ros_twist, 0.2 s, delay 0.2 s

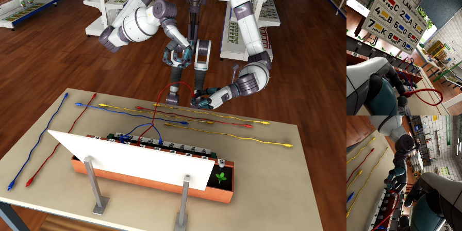R 659 9 306, 62 -16 -77, 26 97 1, 12, tips 24 35 133, 26 81 135, 9 54 93. L 709 109 190, -17 -93 -33, -98 14 10, 0, tips 24 -45 132, 27 -70 135, 9 -55 78. Base. Camera 1590 176 861, -74 -13 -66, -20 98 4

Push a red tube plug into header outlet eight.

right_twist: {linear: {x: 0.049, y: 0.035, z: -0.044}, angular: {x: 0.00, y: 0.00, z: 0.00}}
right_gripper: {position: 0.013}
right_thumb: {thumb_x: 0.000, thumb_y: 0.000, thumb_z: 0.000}
right_index: {index_x: 0.000, index_y: 0.000, index_z: 0.000}
right_middle: {middle_x: 0.000, middle_y: 0.000, middle_z: 0.000}
left_twist: {linear: {x: -0.021, y: -0.140, z: 0.061}, angular: {x: -0.57, y: -0.03, z: -0.18}}
left_gripper: {position: 0.000}
left_thumb: {thumb_x: 0.000, thumb_y: 0.000, thumb_z: 0.000}
left_index: {index_x: 0.000, index_y: 0.000, index_z: 0.000}
left_middle: {middle_x: 0.000, middle_y: 0.000, middle_z: 0.000}
cmd_vel: {linear: {x: 0.000, y: 0.000}, angular: {z: 0.00}}
